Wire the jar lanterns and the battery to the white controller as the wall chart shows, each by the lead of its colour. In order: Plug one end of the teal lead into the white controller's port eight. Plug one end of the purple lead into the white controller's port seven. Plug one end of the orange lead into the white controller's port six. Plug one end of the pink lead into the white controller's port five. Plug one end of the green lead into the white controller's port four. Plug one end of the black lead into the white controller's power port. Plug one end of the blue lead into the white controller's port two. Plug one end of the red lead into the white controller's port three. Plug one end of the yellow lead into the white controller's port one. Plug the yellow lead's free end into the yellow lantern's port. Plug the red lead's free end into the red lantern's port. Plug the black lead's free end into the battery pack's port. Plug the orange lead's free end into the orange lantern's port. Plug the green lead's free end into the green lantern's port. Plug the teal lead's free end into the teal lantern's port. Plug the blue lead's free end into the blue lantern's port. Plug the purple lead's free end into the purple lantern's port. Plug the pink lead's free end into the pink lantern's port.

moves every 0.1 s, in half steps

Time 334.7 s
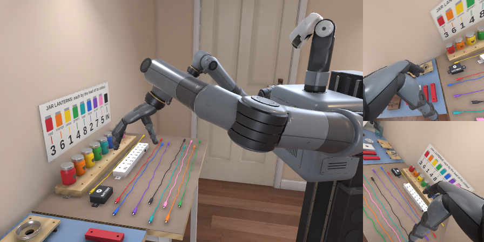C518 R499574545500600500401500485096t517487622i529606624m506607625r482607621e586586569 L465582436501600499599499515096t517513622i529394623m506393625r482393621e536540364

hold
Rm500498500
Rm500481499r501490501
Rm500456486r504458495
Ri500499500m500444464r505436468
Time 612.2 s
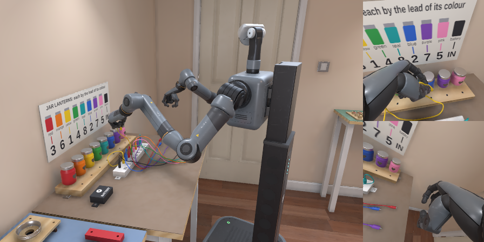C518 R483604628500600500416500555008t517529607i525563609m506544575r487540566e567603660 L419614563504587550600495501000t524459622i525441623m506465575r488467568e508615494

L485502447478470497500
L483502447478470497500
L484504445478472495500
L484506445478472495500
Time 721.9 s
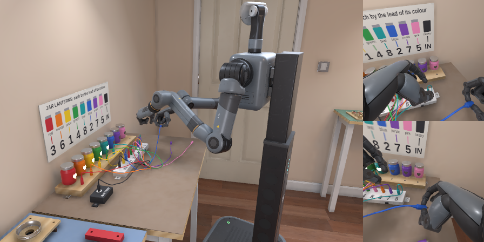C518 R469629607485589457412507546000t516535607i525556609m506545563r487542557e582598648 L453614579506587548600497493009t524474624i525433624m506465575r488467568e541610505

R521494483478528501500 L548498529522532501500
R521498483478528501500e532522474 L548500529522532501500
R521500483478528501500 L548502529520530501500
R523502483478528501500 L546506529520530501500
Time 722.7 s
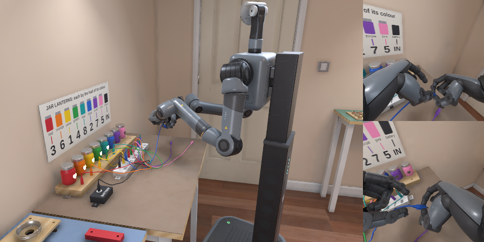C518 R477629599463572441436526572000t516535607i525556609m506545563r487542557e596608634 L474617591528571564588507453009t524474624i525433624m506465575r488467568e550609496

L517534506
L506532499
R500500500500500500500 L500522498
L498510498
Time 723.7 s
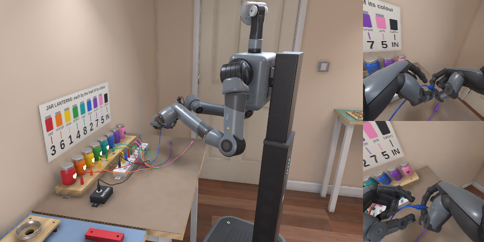C518 R477629599462571441437527573000t516535607i525556609m506545563r487542557e597608632 L475623591529570565588508453009t524474624i525433624m506465575r488467568e553608495

L507508509508496501500
L509508509508496501500
L507506507506496501500
hold
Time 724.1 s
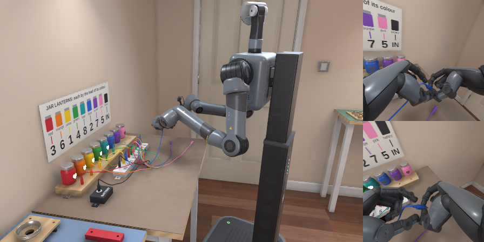C518 R477629599462571441437527573000t516535607i525556609m506545563r487542557e597608632 L476624593527567569589511455009t524474624i525433624m506465575r488467568e556609496

hold
hold
Lt499494500i500503500
Lt500490499i500506499
Lt500490498
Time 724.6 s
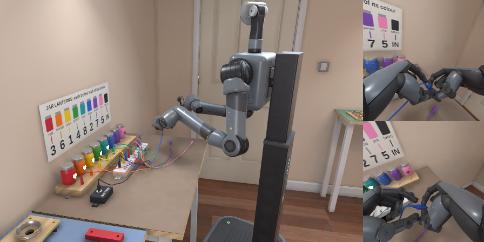C518 R477629599462571441437527573000t516535607i525556609m506545563r487542557e597608632 L476624593527567569589511455003t523470624i525435624m506465575r488467568e557609496

Lt501489498i499506498
Lt501490498i499506498
Lt501492498i500506498
Lt501491497i499506498
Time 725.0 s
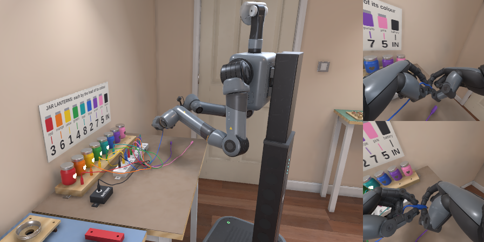C518 R477629599462571441437527573000t516535607i525556609m506545563r487542557e597608632 L476624593527567569589511455000t524460622i525440623m506465575r488467568e557609496

Lt501489496
Rt504507497i500493496r500501500 Lt501489496
Lt502488495
hold
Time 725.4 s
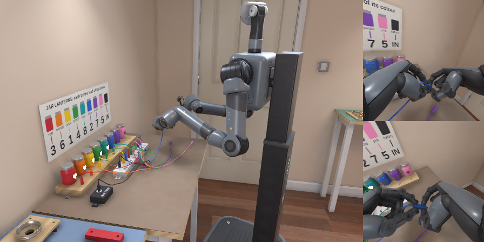C518 R477629599462571441437527573000t517535607i525556609m506545563r486543557e597608632 L476624593527567569589511455000t524458622i525439623m506465575r488467568e557609496

Lt502488495
Rt502506498i500494497
Rt501502499i500498499
Rt500499500i500501500
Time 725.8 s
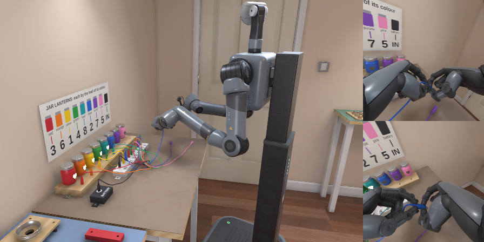C518 R477629599462571441437527573000t518535608i525556609m506545563r486543557e597608632 L476624593527567569589511455000t525457621i525438623m506465575r488467568e557609496

Rt500499500i500501500
Rt500498500i500502500
Rt500497500i500502500
Rt500495500i500505500m500500502r500499501
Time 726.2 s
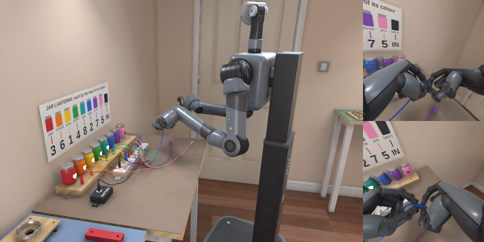C518 R477629599462571441437527573003t517532608i525559609m506545563r486543557e597608632 L476624593527567569589511455000t525457621i525438623m506465575r488467568e557609496

Ri501506499m500499506r500499505
Rt500498500i500504499m500498507
Ri500501500m500499507r500499505
Rm500500506r500499505
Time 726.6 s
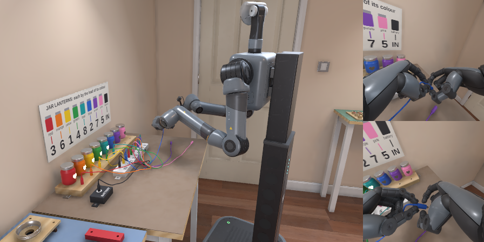C518 R477629599462571441437527573008t517529608i526564608m506543569r487542561e597608632 L476624593527567569589511455000t525456621i525438623m506465575r488467568e557609496

hold
Rm500501503r500499504
hold
R502500502m500500501
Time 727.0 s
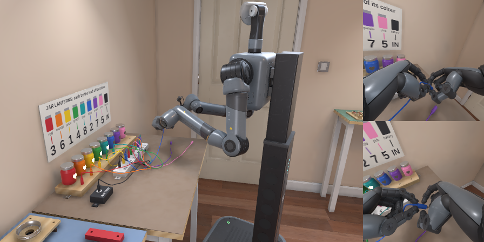C518 R477629599462571441437527573008t517529608i525563609m506544575r487540567e597608632 L476624593527567569589511455000t525456621i525438623m506465575r488467568e557609496

R510496514
R517490525
R522488531511496495500
R523486536522494489500 L500498500
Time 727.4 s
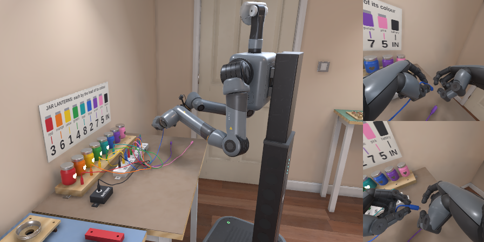C518 R481627605464575444436524573008t517529608i525563609m506544575r487540567e600608635 L476624593527567569589511455000t525456621i525438623m506465575r488467568e557609496

R521488535526492486500e487486536 L488488496494490497500
R520490531529492484500e483484536 L473478490486480496500e488504510
R520494531531492484500 L463472489480474495500e477502509
R518502529531490484500 L458474486478470497500e473504520
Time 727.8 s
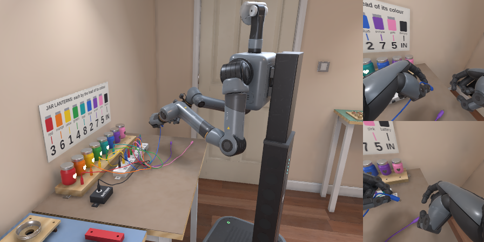C518 R486626612476589460434516574008t517529608i525563609m506544575r487540567e597605642 L470620591519573565595504468000t525456621i525438623m506465575r488467568e554609498

R515516522529490484500 L454478485478470497500e462504515
R508530513528492486500 L452482485478470495500e454502514
R502538502530492486500 L450486483478470495500
R499540496531490484500 L450488483478468495500
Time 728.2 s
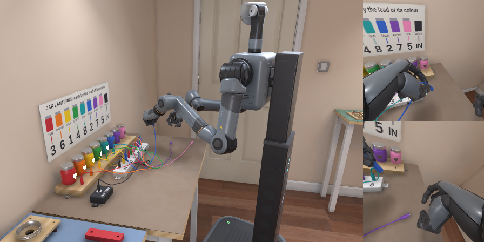C518 R488633615489597480431507572008t517529608i525563609m506544575r487540567e593603645 L459616587508583556600497491000t525456621i525438623m506465575r488467568e546610503

R497540493529492484500 L450492485478468497500
R497538493526492488500 L450494485478470497500
R499532496522494489500 L450496485478470495500
R499522496515496492500 L448498484478470495500
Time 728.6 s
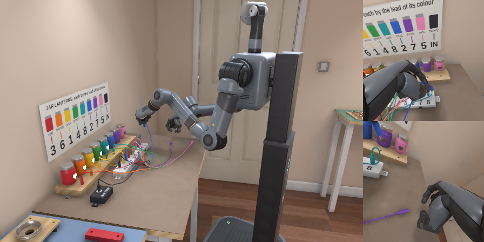C518 R488640614499600497427501569008t517529608i525563609m506544575r487540567e586602643 L448615583499590543599494514000t525456621i525438623m506465575r488467568e536609511

R498512498509498495500 L448500484476470497500
R500504500 L450502485476470497500
L450504485478470495500
L450506485478470495500
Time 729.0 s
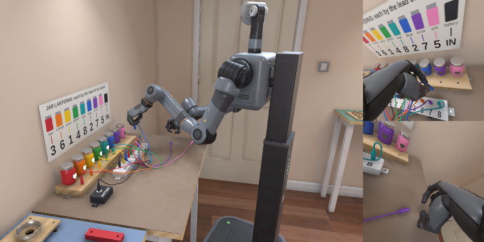C518 R488641614500600500427500568008t517529608i525563609m506544575r487540567e585601643 L436617578495596526593494537000t525456621i525438623m506465575r488467568e525606520

L449510487478470497500
L449514487478470497500
L451520487478468495500
L453524487478470495500
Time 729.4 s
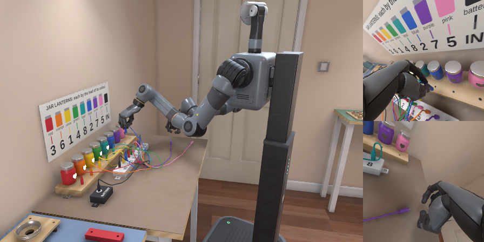C518 R488641614500600500427500568008t517529608i525563609m506544575r487540567e585602643 L425620575495599509582499558000t525456621i525438623m506465575r488467568e515601528

L461528490480474497500
L469528492482476497500
L477532493488484498500
L481536493494492499500
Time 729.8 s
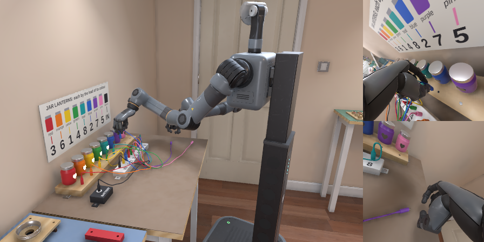C518 R488641614500600500427500569008t517529608i525563609m506544575r487540567e585601643 L419627573496600497572505569000t525456621i525438623m506465575r488467568e508595535

L488534496
L494528499
L498518500
hold
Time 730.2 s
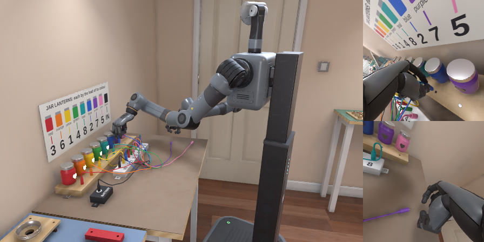C518 R488641614500600500427500568008t517529608i525563609m506544575r487540567e585602643 L418633572497600497572505569000t525456621i525438623m506465575r488467568e508594535

L500500500
hold
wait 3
L502508502496500501500
L503516505493500505500
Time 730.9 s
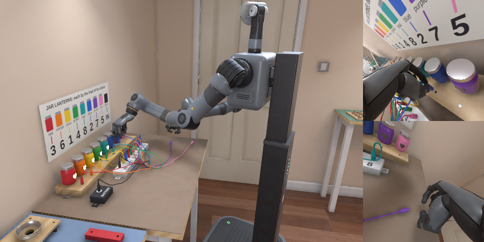C518 R488641614500600500427500568008t517529608i525563609m506544575r487540567e585601643 L418633572496600497572505569000t525456621i525438623m506465575r488467568e508594535

L503518505491498505500
L502516502493498503500
L500512500
L501512496
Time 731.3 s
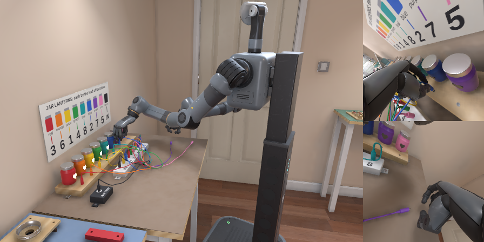C518 R488641614500600500427500568008t517529608i525563609m506544575r487540567e585602643 L418637573494599491571511569000t525456621i525438623m506465575r488467568e508594536

L499510494
L499508496
L499506496e493498489
L501506496e492498485
